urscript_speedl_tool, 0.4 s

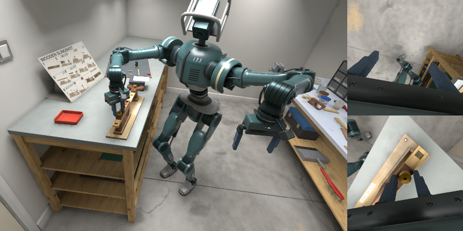R -221 565 771, 0 100 0, -69 0 -73, 35. L 313 422 441, 1 100 0, -100 1 3, 110. Base. Camera 690, 6 58 81, 99 -10 0

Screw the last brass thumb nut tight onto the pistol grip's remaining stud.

speedl(in_tool([0.001, 0.000, 0.000, -0.01, 0.00, -2.05]), a=5) # right
rq_move(174) # right
speedl(in_tool([0.000, 0.000, 0.000, 0.00, 0.00, 0.00]), a=5) # left
rq_move(0) # left
set_base([0.000, 0.000, 0.000])
